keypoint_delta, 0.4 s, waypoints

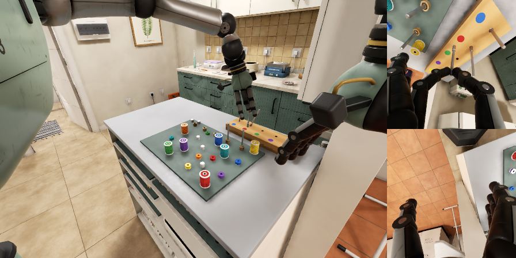R 184 177 161, 0 100 0, -44 0 90, 126, tips 0 -75 145, 23 74 147, 0 74 147, -23 74 147. L 212 278 652, 32 94 -15, 32 5 95, 1, tips 0 10 144, 23 -81 144, 0 -9 146, -23 -85 142. Base. Camera 422, -3 49 87, 100 5 0

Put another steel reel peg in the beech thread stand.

R500500499499501501499500501 L562504497497499493500499501t500492496i500502501m500512494r500507503 B500500500
